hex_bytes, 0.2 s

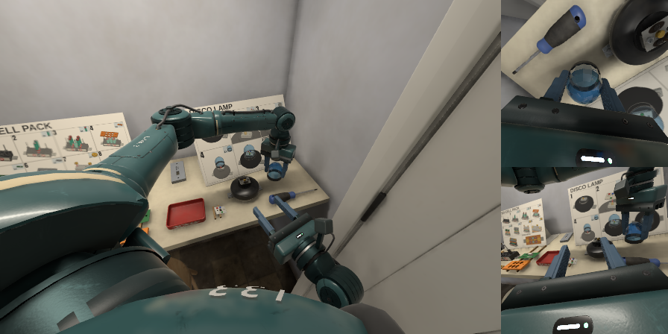R 45 355 263, -54 0 84, 84 0 54, 56. L 93 421 476, -1 100 -1, -88 -1 48, 57. Base. Head 33 40. Camera 494, 0 64 77, 100 0 0

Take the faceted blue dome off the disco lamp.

8008008008008008007CC7EE7FC9307FF8028958E6800800800800800
